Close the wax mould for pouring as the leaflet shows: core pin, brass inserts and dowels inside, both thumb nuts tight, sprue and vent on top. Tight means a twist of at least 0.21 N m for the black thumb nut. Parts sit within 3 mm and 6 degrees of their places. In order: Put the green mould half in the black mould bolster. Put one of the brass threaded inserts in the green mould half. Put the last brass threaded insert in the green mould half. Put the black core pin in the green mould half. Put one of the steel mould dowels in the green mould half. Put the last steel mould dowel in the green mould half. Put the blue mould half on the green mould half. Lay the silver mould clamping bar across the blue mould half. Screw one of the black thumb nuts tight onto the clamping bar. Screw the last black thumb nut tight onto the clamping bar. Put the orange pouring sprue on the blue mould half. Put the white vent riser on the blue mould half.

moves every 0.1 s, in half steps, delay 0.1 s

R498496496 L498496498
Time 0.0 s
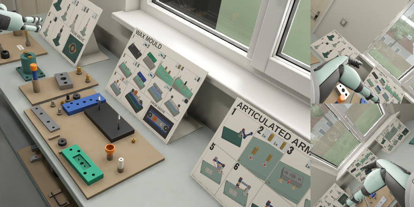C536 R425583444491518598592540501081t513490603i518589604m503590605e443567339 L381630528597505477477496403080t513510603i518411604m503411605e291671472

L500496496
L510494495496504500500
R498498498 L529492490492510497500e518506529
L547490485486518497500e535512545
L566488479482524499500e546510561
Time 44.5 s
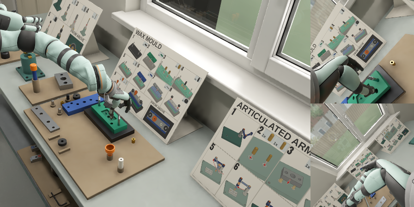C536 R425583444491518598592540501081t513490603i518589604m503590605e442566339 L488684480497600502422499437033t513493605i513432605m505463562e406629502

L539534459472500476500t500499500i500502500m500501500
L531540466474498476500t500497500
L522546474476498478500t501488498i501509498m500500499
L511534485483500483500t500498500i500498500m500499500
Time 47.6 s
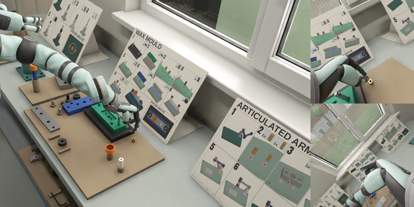C536 R425583444491518598592540501081t513490603i518589604m503590605e442566339 L498688470522594474423500436000t513465603i514453604m505463560e404638499

L479442519t500499501i500502501
L492480505
Lt499498500i500504500
L500498498500500500500t499499500i500504500
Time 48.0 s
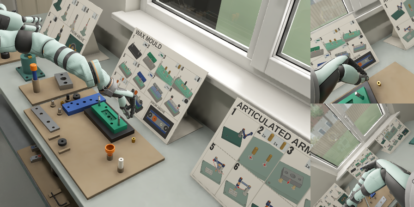C536 R425583444491518598592540501081t513490603i518589604m503590605e442566339 L495679473522594474423500437000t513465604i514454606m505463563e401631506

L500496498t500502500i500501500
L500494496t500511501i499491501
L509510489t500518500i499481500
L519536481t500518499i499482499
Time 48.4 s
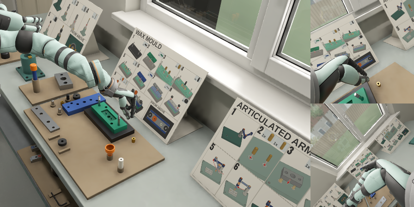C536 R425583444491518598592540501081t513490603i518589604m503590605e442566339 L496680472522594474423500437005t513473605i513448607m505463563e403632505

L519560481t500512499
L515576487
L509566491500500500500
L500540496
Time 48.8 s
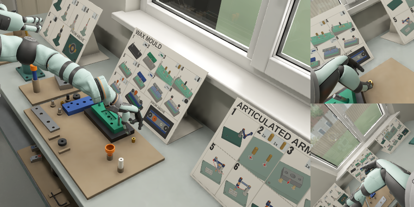C536 R425583444491518598592540501081t513490603i518589604m503590605e442566339 L500695469521594473423499437022t513485604i513436605m505463563e405640497

L496516500t500501500
L496504498
hold
hold
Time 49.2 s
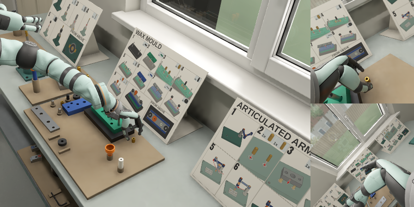C536 R425583444491518598592540501081t513490603i518589604m503590605e442566339 L500697469522594473423500437023t512485604i513436605m505463563e405641496

hold
hold
L498496500
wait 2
L498504500t500496500i500503500
L496512500t500495500i500504500
L496514500i500504500
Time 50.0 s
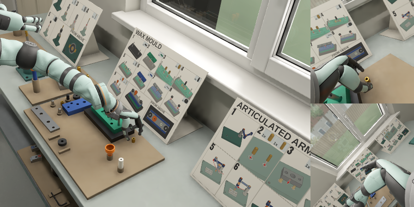C536 R425583444491518598592540501081t513490603i518589604m503590605e442566339 L500698469522594473423500437021t513484604i513437605m505463563e405642496

L498510500t500496500i500504500
Lt500496500i500504500
L498498498i500504500
Lt500496500i500504500
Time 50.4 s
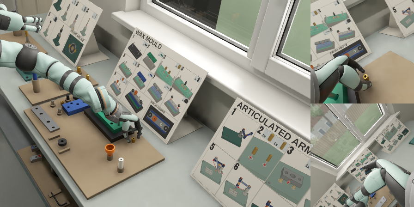C536 R425583444491518598592540501081t513490603i518589604m503590605e442566339 L500701469522594473423500437014t513479604i513441605m505463563e405643495

Lt500496500i500504500
Lt500496500i500504500
Lt500496500i500504500
Lt500496500i500504500
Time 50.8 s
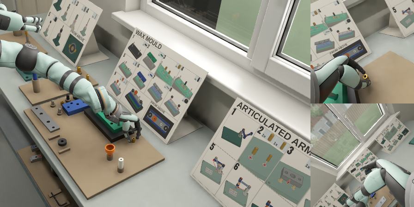C536 R425583444491518598592540501081t513490603i518589604m503590605e442566339 L500701469522594473423500437007t513475604i513446605m505463563e405643495

Lt500496500i500504500
Lt500496500i500505500
Li501505500
Lt500497499i500503499m500500499
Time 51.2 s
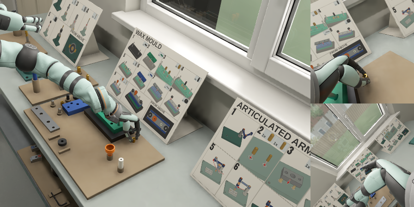C536 R425583444491518598592540501081t513490603i518589604m503590605e442566339 L500701469522594473423500437003t513472605i513449606m505463563e405643495

Lt500496498i500503498m500500497
Lt500493498i500505498
L498496500i501505499m500500497
L498494500m500500497
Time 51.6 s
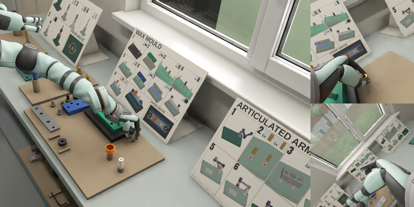C536 R425583444491518598592540501081t513490603i518589604m503590605e442566339 L500701469522594473423500437001t513471604i513450605m505463560e405643495

L496486500
L496476500
L494450502e501472516
L489424507e498458528
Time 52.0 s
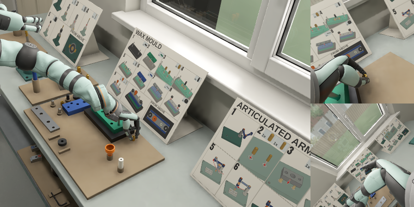C536 R425583444491518598592540501081t513490603i518589604m503590605e442566339 L500698469522594473423500437001t512470604i513450606m505463558e405642496

L479408517
L468404526t501496499
L453418539
L442442550
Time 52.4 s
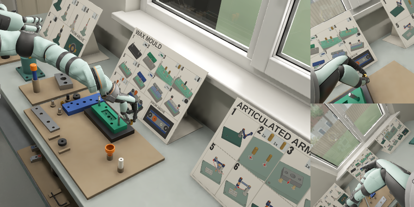C536 R425583444491518598592540501081t513490603i518589604m503590605e442566339 L496681473522594474423500436001t512470604i513450606m505463558e402633505

L436480556
L436516556
L449548544e452512531
L464566529e467522516
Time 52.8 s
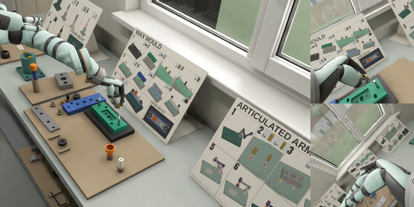C536 R425583444491518598592540501081t513490603i518589604m503590605e442566339 L483676484522594474423501437001t513470604i513450606m505463558e389629517

L479552515
L490530503
L496512500
hold
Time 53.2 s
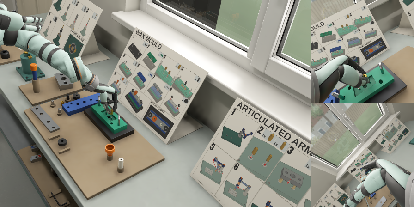C536 R425583444491518598592540501081t513490603i518589604m503590605e443566339 L478687489522594473423500437001t513470604i513450606m505463558e384633519

hold
hold
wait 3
L498502494502500498500
L499508492502500496500t502495499i500506498
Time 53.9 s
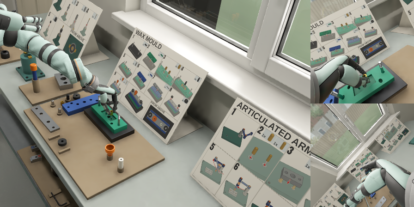C536 R425583444491518598592540501081t513490603i518589604m503590605e442566339 L478688489522594473423500437001t513470604i513450606m505463558e384633519

L498508494
L498504498
L498504500
L498504498
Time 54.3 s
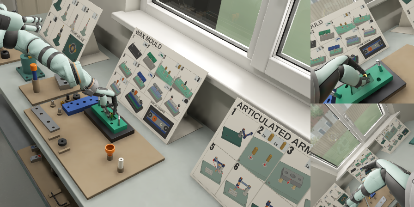C536 R425583444491518598592540501081t513490603i518589604m503590605e442566339 L478690488523594474423502437001t514471605i513451605m505463558e384635519

L498502498
L500502498
hold
L498498498
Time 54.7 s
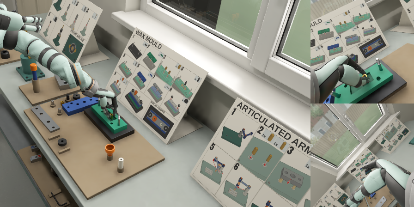C536 R425583444491518598592540501081t513490603i518589604m503590605e442566339 L478691488523594474423502437001t514471605i513451605m505463558e384636519

hold
hold
L498498498
L498500498
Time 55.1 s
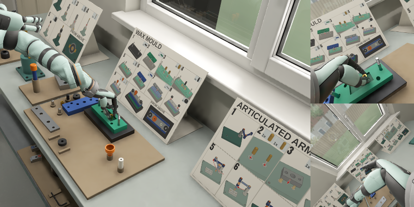C536 R425583444491518598592540501081t513490603i518589604m503590605e442566339 L478692488523594474423502437001t514471605i513451605m505463558e384636518

L498500498t500495499i501505499
L498500498
hold
hold
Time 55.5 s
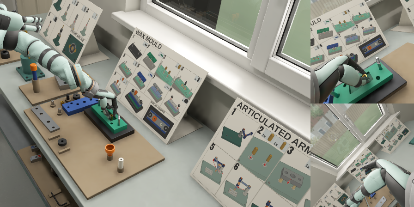C536 R425583444491518598592540501081t513490603i518589604m503590605e442566339 L478692488523594474423502437001t514471605i513451606m505463558e384637518

hold
Lt500497499i500503499
L498494498t501500500i500501500
Lt500501500i500499500
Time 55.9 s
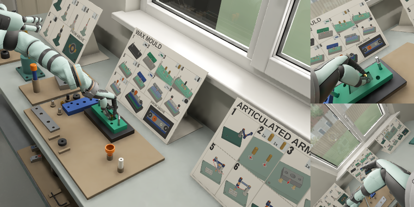C536 R425583444491518598592540501081t513490603i518589604m503590605e442566339 L478692488523594474423502437001t514471605i513450606m505463558e384637518

L498494498t500502500i500498500
L498490498t500502500i500498500
L494482498502500500500t500503500i500497500
L478468494506502502500t500508500i500492500m500500502
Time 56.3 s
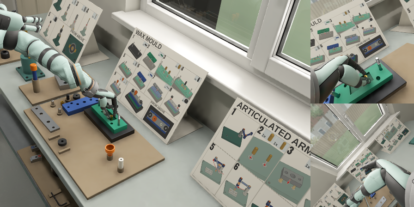C536 R425583444491518598592540501081t513490603i518589604m503590605e442566339 L478691488523594474423502437004t514473605i513449606m505463558e384636519

L460456493510504507500t499508499m500501503
L438460502515508511500i499494499
L417470514519510513500m500500502
L408486529521510516500m500500502
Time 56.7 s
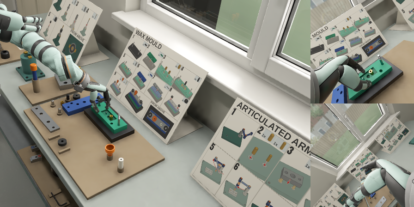C536 R425583444491518598592540501081t513490603i518589604m503590605e442566339 L467684489517597482420503440015t513480604i513441605m505464560e380631522

L409498542523510518500e446460528
L410508550523510518500m500500501e444462524
L414516552521510518500e442470520
L418524554521508518500e445476516
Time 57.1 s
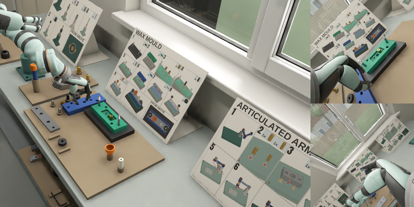C536 R425583444491518598592540501081t513490603i518589604m503590605e443566339 L445685500504600500415503448016t513481604i513440605m505464562e364621530

L422528557523508516500t500499500e449480512
L430534553521510516500
L441536546519508515500
L460526531513504511500
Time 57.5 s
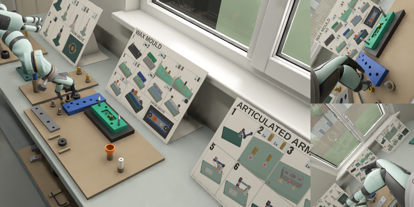C536 R425583444491518598592540501081t513490603i518589604m503590605e443566339 L429693513493599515411501454015t513480604i513440605m505464562e354618532

L479514515508502505500
L492506503504502502500
hold
hold
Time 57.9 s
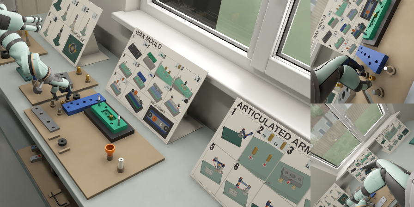C536 R425583444491518598592540501081t513490603i518589604m503590605e443566339 L427695515491598519411500455015t513480604i513440605m505464562e353618532

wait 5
Lt500497500i501503500m500500499
Lt500499500i500501500m500499500
Lt500499500i500501500
Lt500497500i500503500m500500499
Lt500501500i499500500m500500501
Lt500497500i500503500m500500499
Lt500501500i500501500m500500501
L498500498t500497500i501504500
L498504500t500501500i500500501
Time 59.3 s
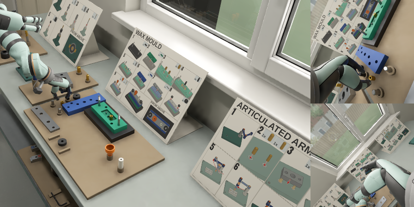C536 R425583444491518598592540501081t513490603i518589604m503590605e443566339 L427695515491598519411500455011t513477604i513444605m505464561e353618532

L498510500i500499500
L498518498
L498518496
L498510498
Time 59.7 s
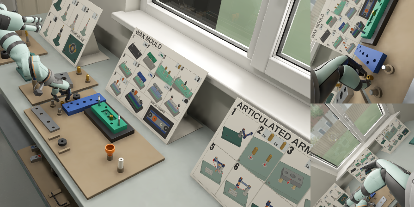C536 R425583444491518598592540501081t513490603i518589604m503590605e443566339 L427699515491598519411500455012t513478604i513444605m505464562e354621532

hold
L498498498
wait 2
L500498498t500498500i500502500
L500500498t500496500i500504500
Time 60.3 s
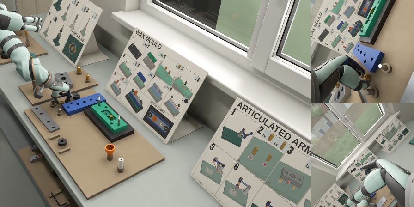C536 R425583444491518598592540501081t513490603i518589604m503590605e443566339 L426700515491598519411500455012t513478604i513443605m505464562e354621532

hold
Lt500497500i500504500
Lt499497500i500504500
Lt499497500i500504500
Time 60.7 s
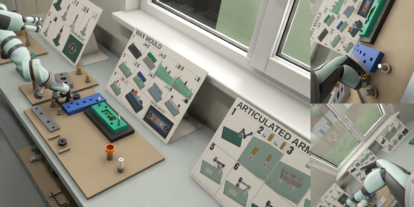C536 R425583444491518598592540501081t513490603i518589604m503590605e443566339 L427701515491598519411500455006t513474604i513447605m505464562e354622531

Lt499497500i500505500
Lt500496500i500505500
Lt501498499i501503499
Lt501497499i501503498m500500498
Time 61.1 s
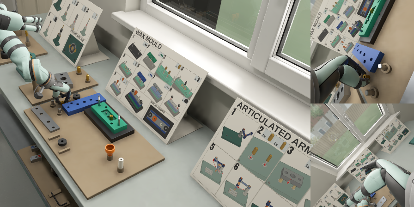C536 R425583444491518598592540501081t513490603i518589604m503590605e443566339 L427701515491598519411500455003t512472605i513451606m505464562e354622531

Lt501494498i501505498m500500497
hold
Lm500500497
L498494498
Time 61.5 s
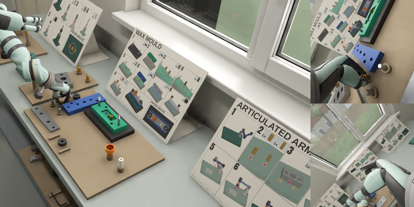C536 R425583444491518598592540501081t513490603i518589604m503590605e443566339 L427701515491598519411500455002t513472604i514451605m505463559e354622531

L498490498
L498488498
L500488498
L500480498
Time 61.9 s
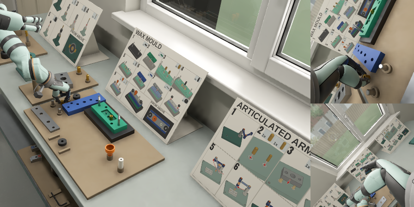C536 R425583444491518598592540501081t513490603i518589604m503590605e443566339 L427700515491598519411500455002t513472604i514451605m505463558e354621532

L500466496
L511452493
L523442488
L544436479
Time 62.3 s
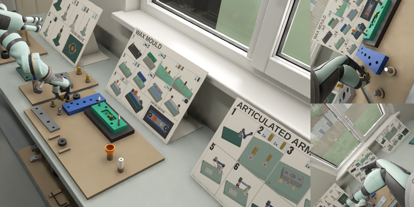C536 R425583444491518598592540501081t513490603i518589604m503590605e443566339 L428692514491598519411500455002t513472604i514451605m505463558e354617532

L562436470
L577444463e573502485
L583456460
L589466460
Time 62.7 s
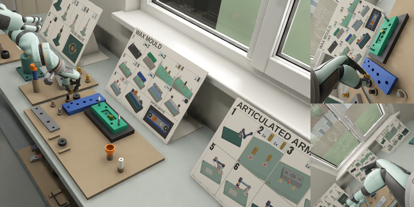C536 R425583444491518598592540501081t513490603i518589604m503590605e443566339 L443680508491598519411500455002t513472604i514451605m505463558e368617529

L591478458
L587496458
L583514460
L568534469
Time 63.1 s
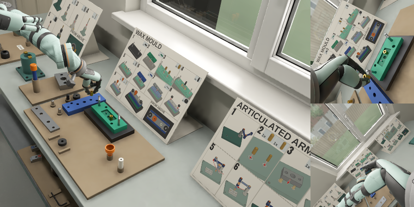C536 R425583444491518598592540501081t513490603i518589604m503590605e442566339 L461677500490598518411499455002t513472604i514451605m505463558e382621523

L548548477
L525542486
L509526493500500498500
L500512498
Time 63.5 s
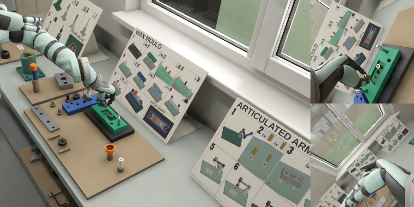C536 R425583444491518598592540501081t513490603i518589604m503590605e442566339 L473686495490598519411499455002t513472604i514451605m505463558e393629515

hold
hold
hold
hold
hold
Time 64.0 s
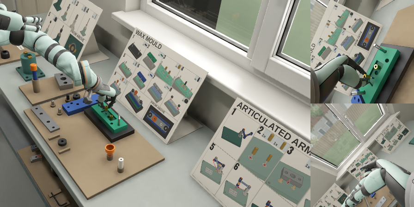C536 R425583444491518598592540501081t513490603i518589604m503590605e442566339 L473688495490598518411500455002t513472604i514451605m505463558e393629515

hold
L498502498504500494500
L496506496509500491500
L496506496507500492500
L498504498
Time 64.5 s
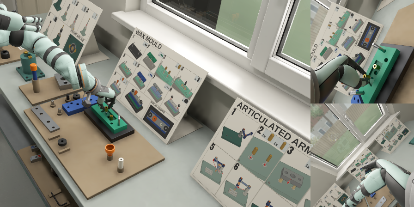C536 R425583444491518598592540501081t513490603i518589604m503590605e442566339 L473689495494597522411505455002t513472604i514451605m505463558e392630515

L498504498
L498504498
L498504498
L498504498
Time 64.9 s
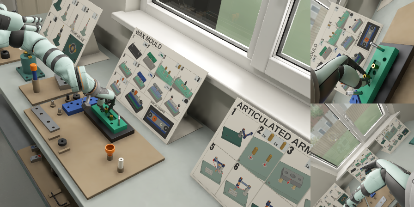C536 R425583444491518598592540501081t513490603i518589604m503590605e442566339 L473691495495597522411506455002t513472604i514451605m505463558e392632514

hold
hold
hold
L498498500
L498500500
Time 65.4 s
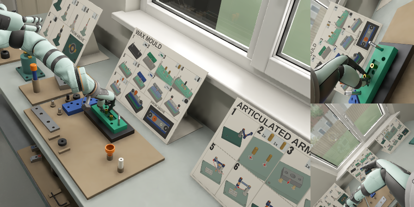C536 R425583444491518598592540501081t513490603i518589604m503590605e442566339 L473691495495597522411506455002t513472604i514451605m505463558e392632514

Lt501495499
L500500498
hold
hold
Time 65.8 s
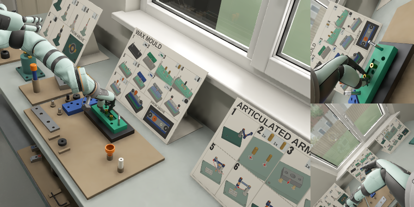C536 R425583444491518598592540501081t513490603i518589604m503590605e442566339 L473692495495597522411506455002t513472604i514451605m505463558e392632514

L498496498
hold
Lt501496499i500504499
Lt500499500i500501500
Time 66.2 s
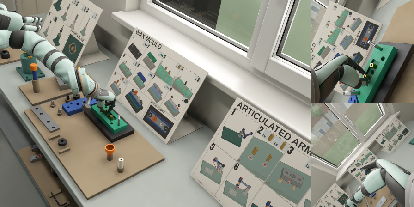C536 R425583444491518598592540501081t513490603i518589604m503590605e442566339 L473692495495597522411506455002t512472604i514451605m505463558e392632514

L498494498t500501500i500499500
Lt500502500i500499500
L498494498t500502500i500498500
L498490500t500503500i500498500
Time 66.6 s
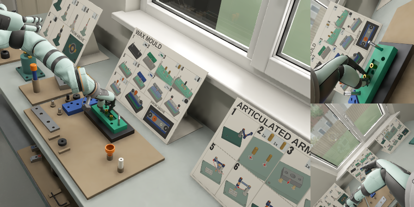C536 R425583444491518598592540501081t513490603i518589604m503590605e442566339 L473692495495597522411506455003t512473604i513450606m505463558e392632514

L496482500t501507500i500493500m500500501e502486502
L490460503498498500500t501511500i500488500m500500502
L481440509496498500500t500510500i499488500m500501503
L464436523492498497500
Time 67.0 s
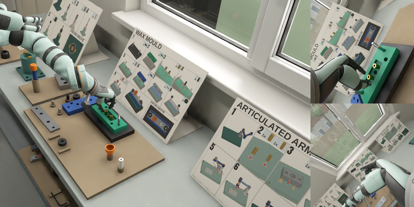C536 R425583444491518598592540501081t513490603i518589604m503590605e442566339 L471686496495598521411506454015t513481604i513441606m505463559e390627517

L443442536490496497500t500503500m500500502
L426462547490496499500m500499502
L418484554490496499500
L414504556488496497500
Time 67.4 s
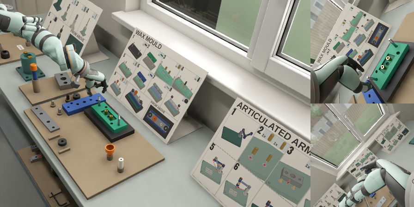C536 R425583444491518598592540501081t513490603i518589604m503590605e442566339 L459676504497599515412504452023t513485604i512436606m505464562e374619527

L414518556488496497500
L416532554490496499500
L422542549490496499500
L435550541490496499500
